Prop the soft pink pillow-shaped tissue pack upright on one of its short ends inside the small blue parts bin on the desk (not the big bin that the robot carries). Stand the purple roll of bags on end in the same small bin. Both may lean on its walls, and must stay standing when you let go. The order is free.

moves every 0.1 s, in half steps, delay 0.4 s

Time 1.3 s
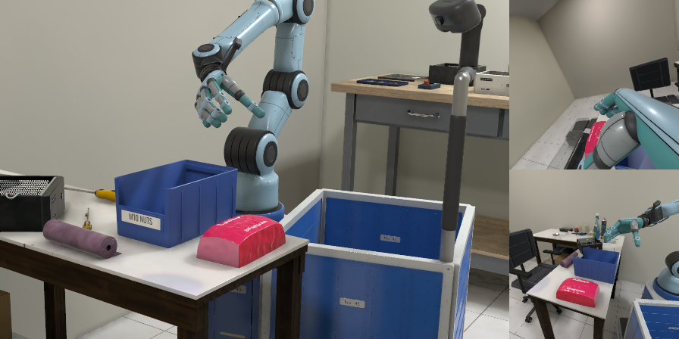C514 R496570671565553446443487419114t518487647i525624648m505625649r485625645l467623622e529511814

hold
Rt500498500i500503499m500501500
Rt500490496i500512494m500507496r500503498l500501499
Rt499480490i500519489m500514491r500512493l499507496
Rt500475483i500524483m500523484r500523485l498516488
Rt501479483i500520482m500522483r500524482l498521483
Rt502488488m500513488r500514487l498519482
Rt498495494i500506493m500508492r500506493
Rt499498497i500502497r500505495l499506493
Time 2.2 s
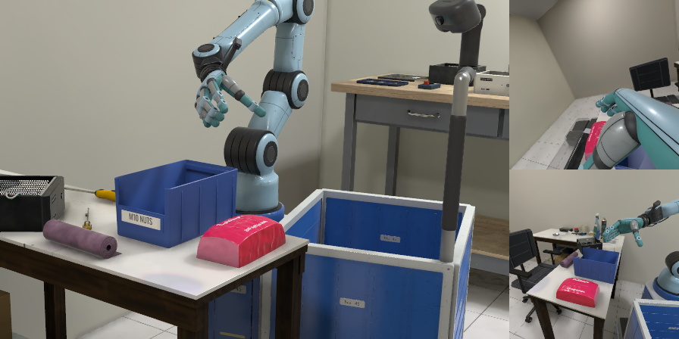C514 R496570671565553446443487419114t517473641i525638642m505634643r485632640l467625621e529511814

Rt499500499i500498501m500501500r500502499
R503498497499498504500t501504503i500494506m500495505r500496504l502494506
R506496493497494510500t501507508i500491509m500491509r500491508l502490510
R512492485495488519500t501510510i500489510m500489510r500489510l502489511
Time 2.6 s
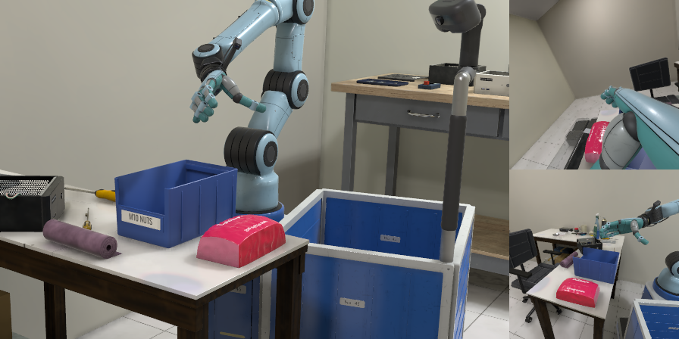C514 R496570671565553446443487419114t518457626i525654626m505653627r485651625l465645604e529511814

R518490480494482530500t500511509i500489509m500489509r500489509
R523488475492478537500t500511507i500488508m500489508r500489509l500495504
R524492473492478539500t500509505i500489508m500489508r500489508l500495503
R524494471492478539500t500506503i500494504m500494504r500495503
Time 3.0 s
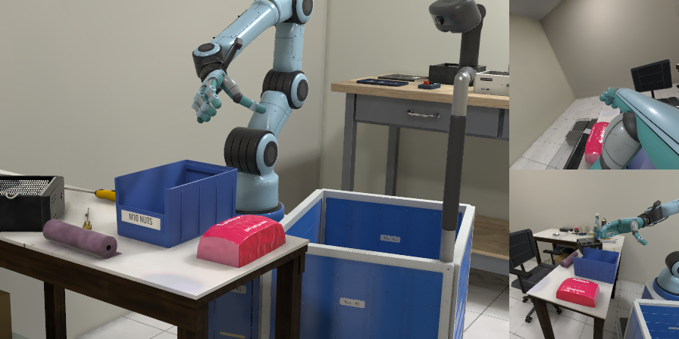C514 R497569670564556447447483417114t518463633i525645634m505646635r485646631l467635614e528511814

R524498471492478539500t500504502i500495503m500495503r500496502
R524500471492476539500t500503502r500498501
R522504471492476539500t500503502
R522506473492476539500t500504500i500495502m500496501
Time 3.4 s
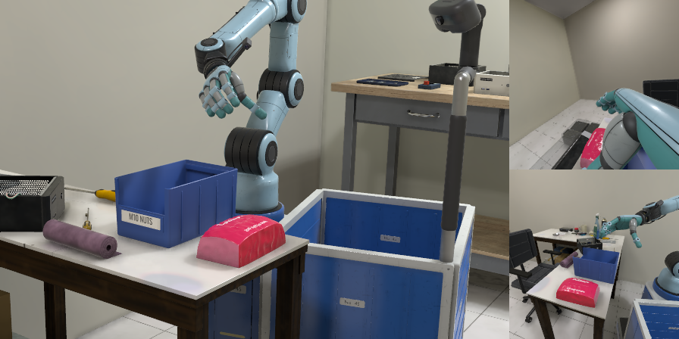C514 R500568667558566452461471413114t518475640i525634643m505634644r485634640l467629618e524510813

R520510472492478539500t500498499i500501500m500499500
R520512472494478540500t500502501i500499500
R520516472494478540500t500511504i500496501m500498500
R518520472494478540500t500501501i500501500m500501500
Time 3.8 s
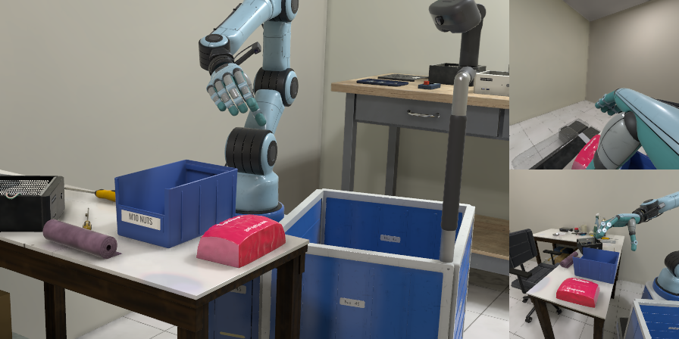C514 R503569662547576456482460410114t518479643i525630645m505631646r485631641l467628618e518509811

R517522474494478540500t500498500i500503499
R515524473494478540500
R515528475494476540500
R515532475494476540500
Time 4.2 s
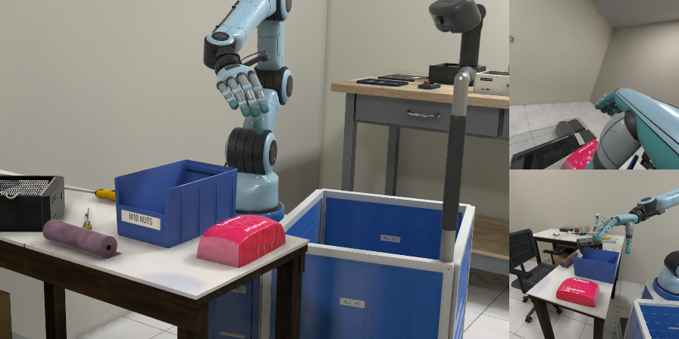C514 R506572657534585459504455411114t518486645i525626646m505629646r485631641l467628618e513509807

R513534474494478540500
R512538476494478540500
R510540476494478540500
R510544478494476540500
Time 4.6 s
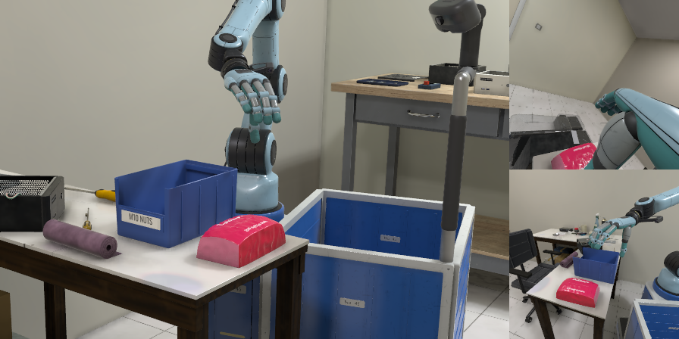C514 R508576653518589459527455415114t518481644i525630645m505630646r485631641l467628618e509508803

R508544477494476540500
R507548479494476540500
R506550479496478540500
R505554481496478540500
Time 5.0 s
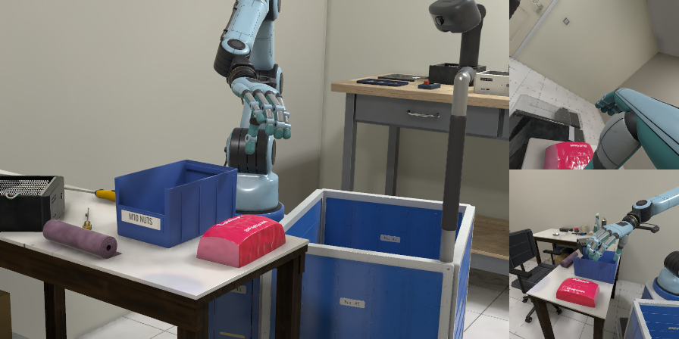C514 R509584648500590457551463422114t518481644i525631645m505630646r485631641l467628618e505509796

R505556481496478540500
R503560482496476540500
R503562482496476540500
R502558486497478536500e495514465
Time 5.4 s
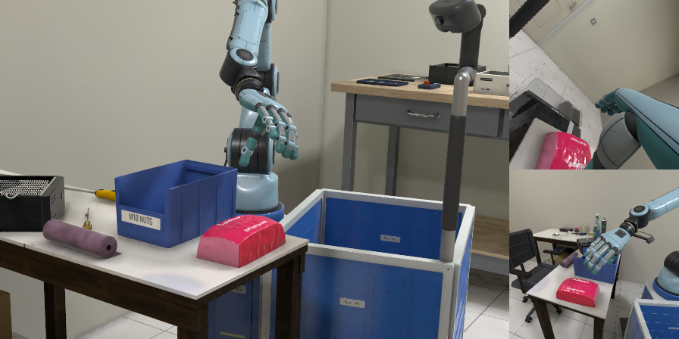C514 R510591644487588454567473430114t518481644i525631645m505630646r485631641l467628618e504510792

R499552487496482530500e497512472
R500540492496486522500
R499526496498490514500
R501512498
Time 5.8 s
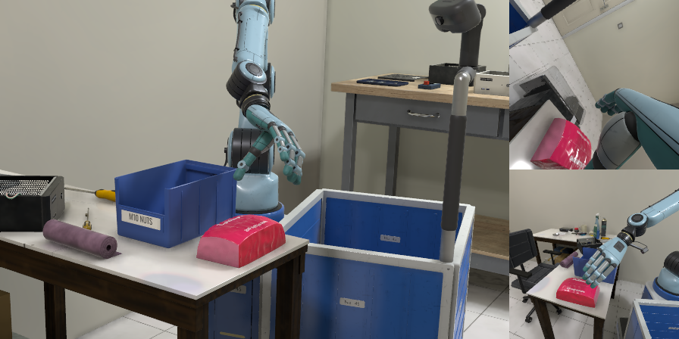C514 R509601641473582449580490441114t518481644i525631645m505630646r485631641l467628618e502512786

hold
R500502500499500502500
hold
hold
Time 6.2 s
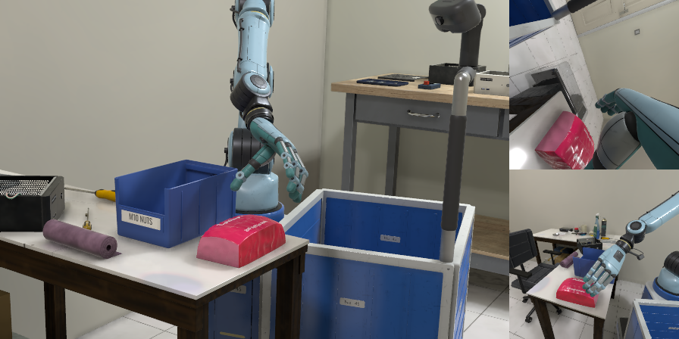C514 R509608639467577445585500448114t518481644i525631645m505630646r485631641l467628618e502514781

hold
R496522493
R491546485
R487574480501500498500
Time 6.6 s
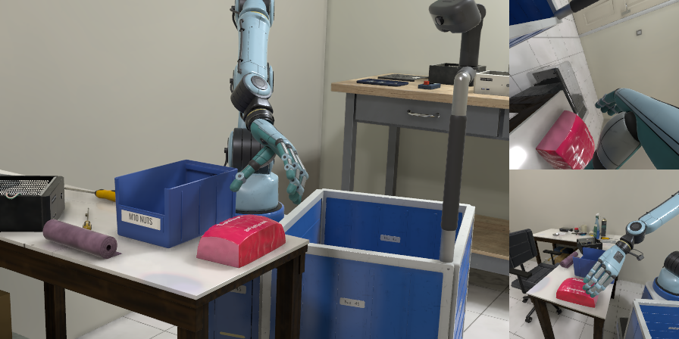C514 R509608639466576445586500448114t518481644i525631645m505630646r485631641l467628618e502514781

R487584480
R491578487
R496560493t500503501i500498501m500498501r500499501l500498502
R499540498t500506503i500494503m500495503r500495503l500495504
R500526500t500509504i500491504m500492503r500492503l500493505
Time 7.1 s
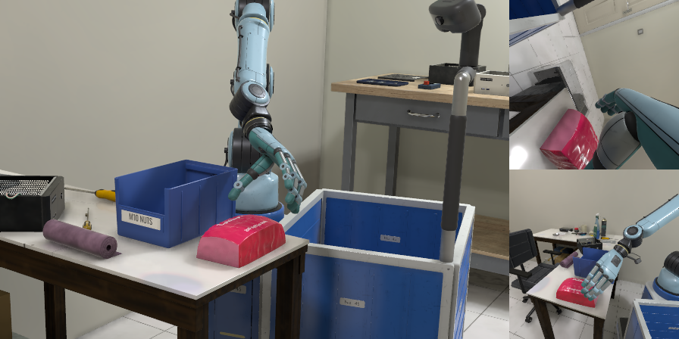C514 R508614637467577445585500448114t518481644i525631645m505630646r485631641l467628618e502518778

Rt500511503i500490503m500490502r500489502l500492505
R500506500t500512502i500490502m500489501r500489501l500491505
Ri500491500m500489500r500490500l500492504
Rt500505500i500491500m500489500r500490500l500492504
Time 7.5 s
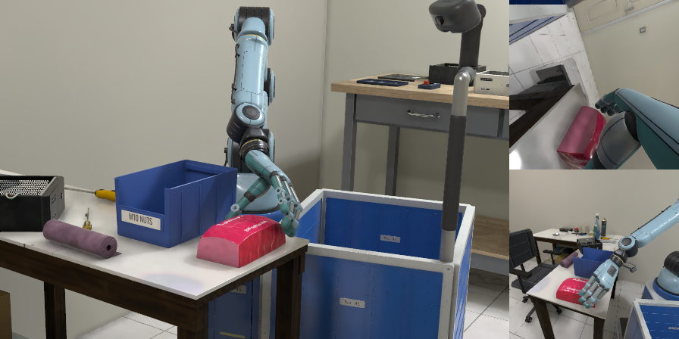C514 R507626635467577445585500448114t518484646i525627647m505627648r485628643l467625621e502528775

Rt500506500i500490500m500489500r500490500l500492503
Rt500510500i500489500m500488500r500489500l500491503
Rt500502500i500494500m500494500r500495500l500493502
Rt500507501m500499500r500496500l500497501
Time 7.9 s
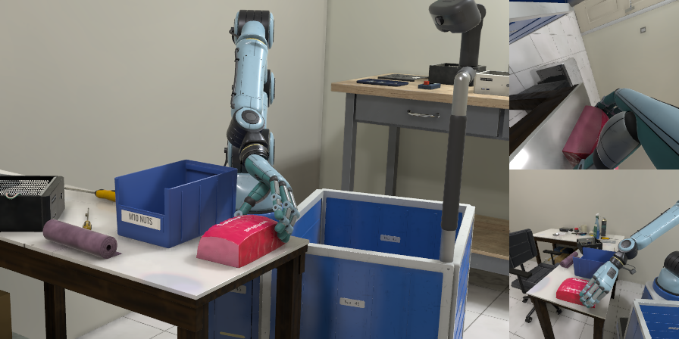C514 R507628635467577445586500448102t518496648i525616649m505615649r485616645l467616626e502528775

Rt500514502i500495501m500498500r500496500l500498500
Rt500518502i500493501
hold
hold
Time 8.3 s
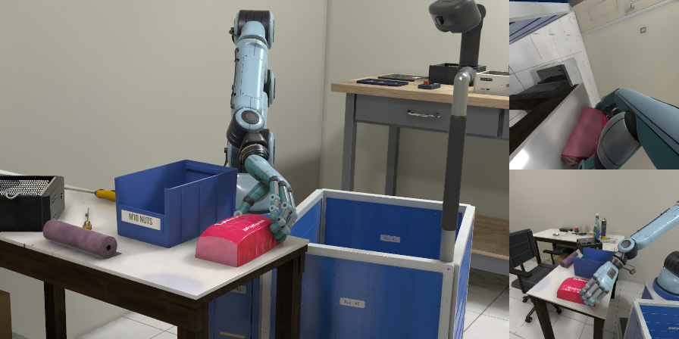C514 R507628635467577445586500448092t518496647i525607649m505606649r485605644l467605630e502528775

hold
R500476500500502500500
R500450500
R498412501501504496500e501434513
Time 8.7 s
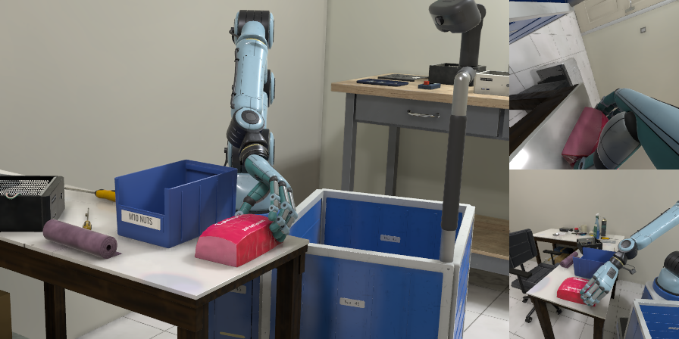C514 R507628635467577445586500448086t518502648i525606649m505606649r485605645l467603630e502528775

R497386503502506492500e502418517
R493368504502512484500e503410521
R491362504504516478500e504414526
R484362506507522473500e505424530
R481364509508526469500e505436535
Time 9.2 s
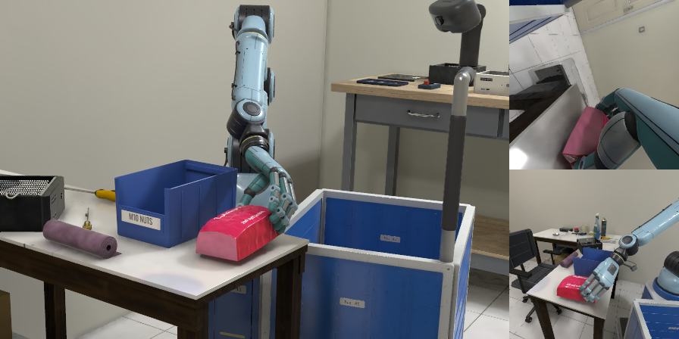C514 R507621636467577445585499447085t519502649i525605649m505606649r485604645l467603630e502523776

R476368512509528467500
R473374516509530465500
R470384519509530465500
R468392521507530465500
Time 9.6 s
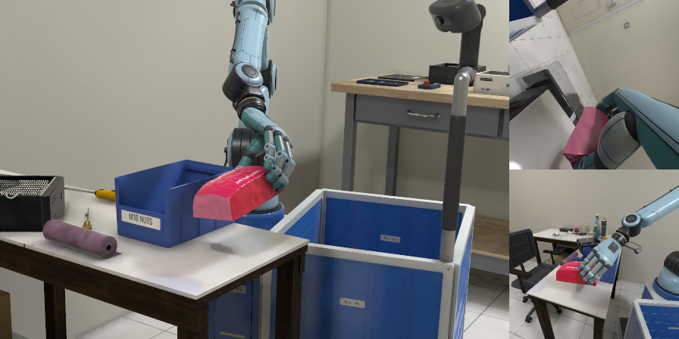C514 R505595637473582451579490439085t519503649i525605650m505606649r485604645l467603630e502507782

R465404522507530465500
R463412523507530465500
R460424527509530465500
R459432529507530465500
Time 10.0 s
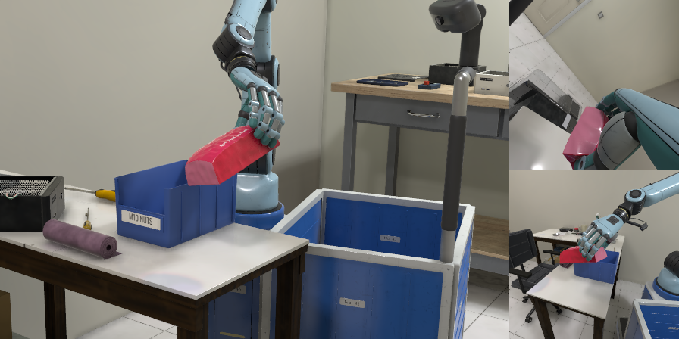C514 R501575640483589459563478426085t519503649i525605650m505606649r485604645l467603630e504501789

R457442530507530465500
R457450530507530465500
R455458532509528465500
R456466532509528465500
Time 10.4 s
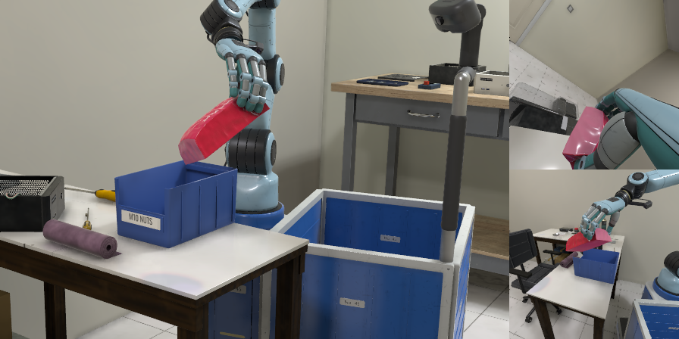C514 R496561644494593464546471416085t519503649i525605650m505606649r485604645l467603630e507499792

R455472532507528465500
R455480532507530465500
R454488533507530465500
R456494534509530465500
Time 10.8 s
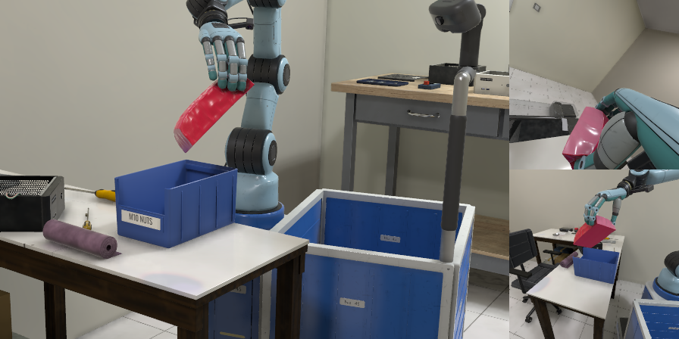C514 R489552649509594468524467409085t519503649i525605650m505606649r485604645l467603630e511499795

R456500534509528465500
R456506532509528465500
R459512531509530465500
R461518529509530465500
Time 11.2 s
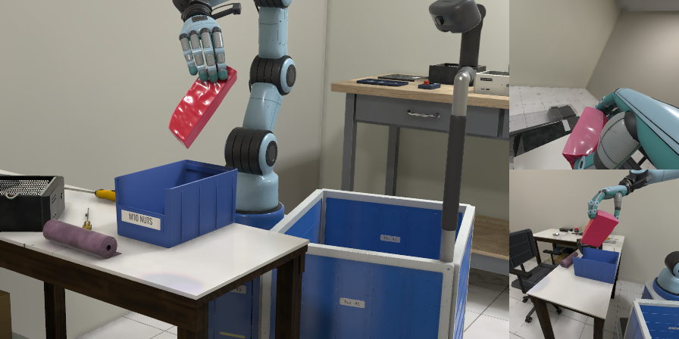C514 R482548655524592469501468405085t519503649i525605650m505606649r485604645l467603630e515499796

R461522529507530465500
R464526528507528465500
R466530526507528465500
R469532523509528465500
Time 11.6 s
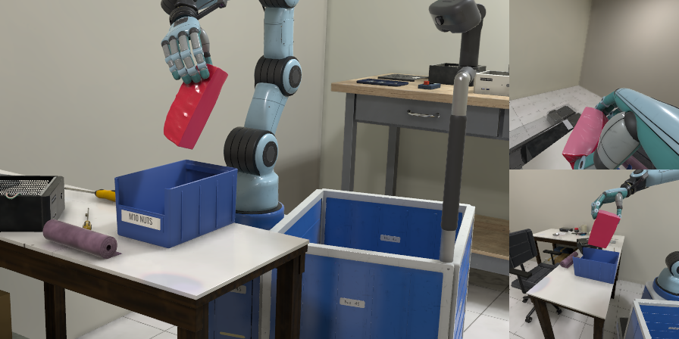C514 R475549660538587469478476406085t519503649i525605650m505606649r485604645l467603630e519499796

R474532520508526469500
R481528516507522475500
R489520510505514483500
R494512507503508490500
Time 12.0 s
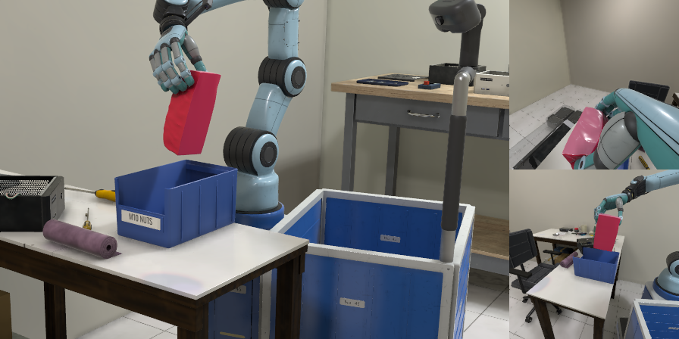C514 R469553665550579465458487410085t519503649i525605650m505606649r485604645l467603630e522499794

hold
hold
hold
R500524500
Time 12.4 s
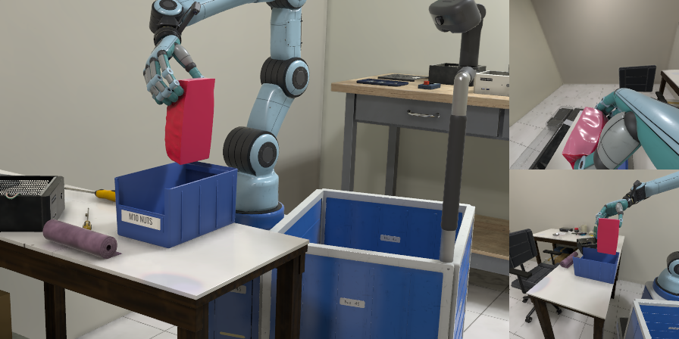C514 R466557668558571460445498417085t519503649i525605650m505606649r485604645l467603630e523500792

R502552501499502502500
R502582501499502504500
R502598501
R502608501497500503500
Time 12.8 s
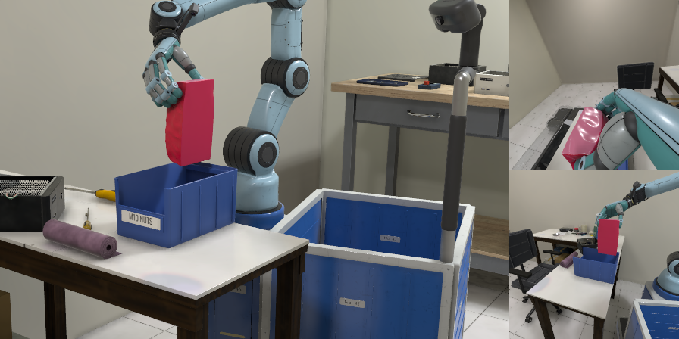C514 R466559668558571460444499417085t519503649i525605650m505606649r485604645l467603630e523500792

R502608501
R502596501
R502582501499502502500
R502562501
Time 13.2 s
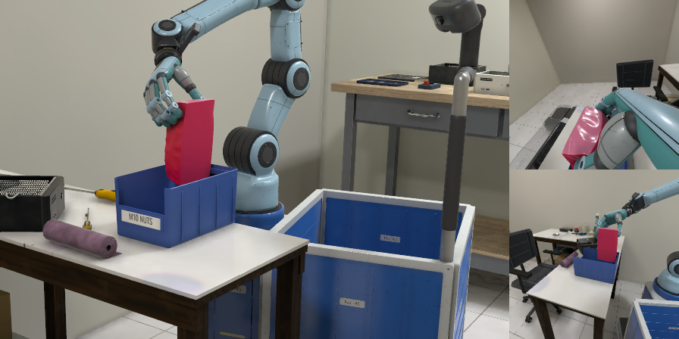C514 R466574668557571459443498418085t519503649i525605650m505606649r485604645l467603630e521501790

R502546501
R500528500
R500518500
R500510500t499503500i500502500m500504500r500504500l500506498
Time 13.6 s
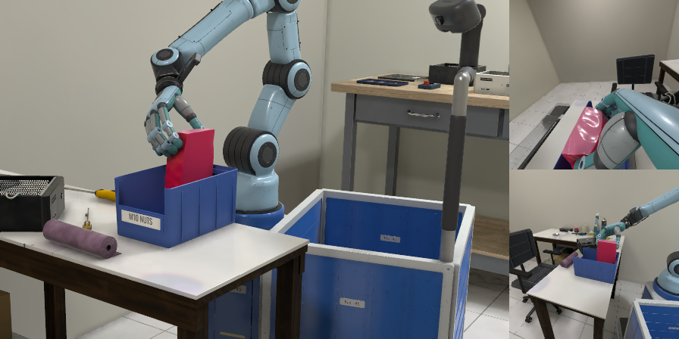C514 R466588668556571458443497418085t519503649i525605650m505606649r485604645l467603630e518502787

R500506500t499489499i500515499m500515499r500515499l500517494
Rt499481496i500521496m500522497r500524498l501517493
Rt500481496i500519496m500519497r500521497l500517491
Rt500488496m500510498r500512498
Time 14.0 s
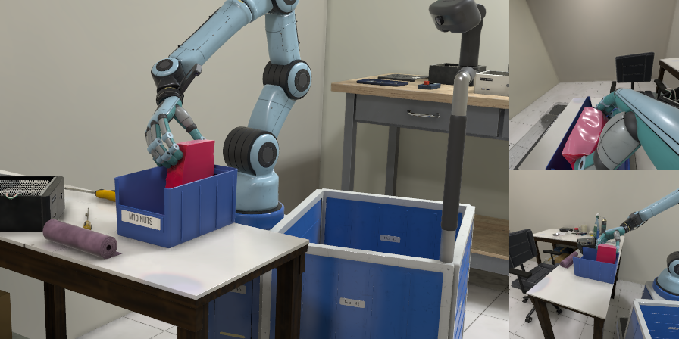C514 R466593668556571458443496418085t519503649i525605650m505606649r485604645l467603630e516503786

Rt500496498i500504499l498510494
hold
Rl499504497
hold
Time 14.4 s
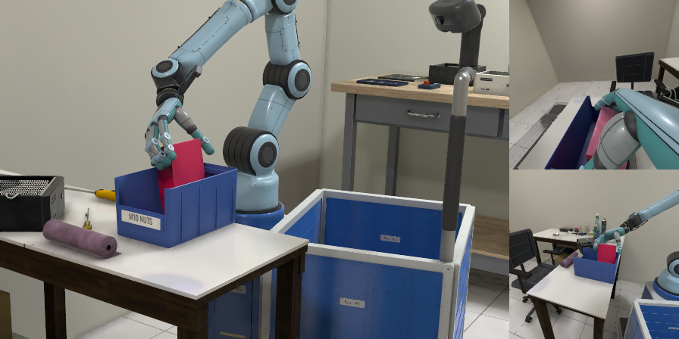C514 R466593668556572458443496418114t518482645i525629646m505630647r485630642l468622623e516503785

R498488499
R499466498501500502500l500502499
R492438483506500508500l499502498
R482414464514500518500l499503498
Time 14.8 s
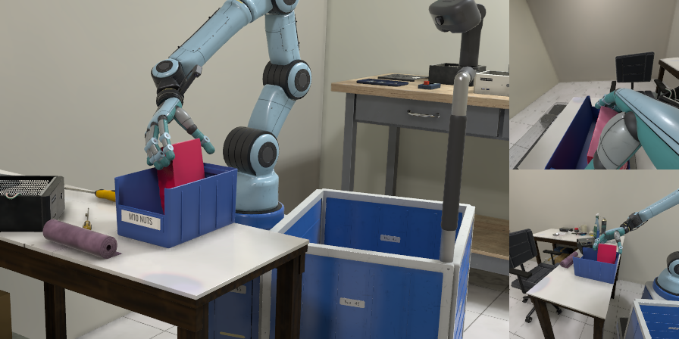C514 R466593668556572458443496418114t518482644i525629646m505630647r485631642l467627620e516503785

R471414445522502526500l499503498
R466428433526502534500l500503498
R462452424527502538500t500502502i500496502m500496502r500495502l500495503
R460472417529502539500t500506503i500493503m500493502r500492503l500492505
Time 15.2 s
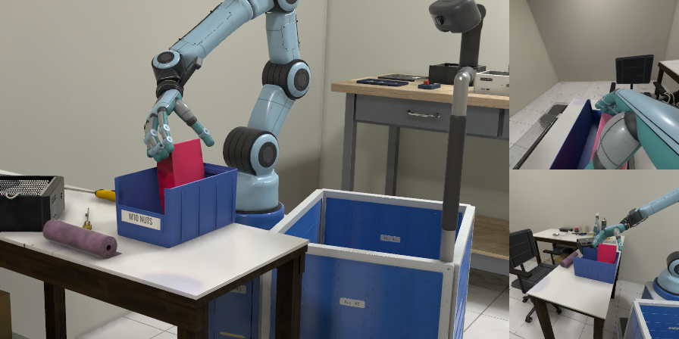C514 R465587667554574459443497418114t518482644i525629646m505630647r485631642l467625621e517502787

R455488410529502541500t500509504i500490503m500490502r500489502l500490505
R453504403529502541500t500511503i500489502m500489501r500489501l500492504
R450518400529502541500t500510502i500492501m500490501r500490500l500493503
R448532398529502541500t500508500i500492500m500490500r500490500l500499500
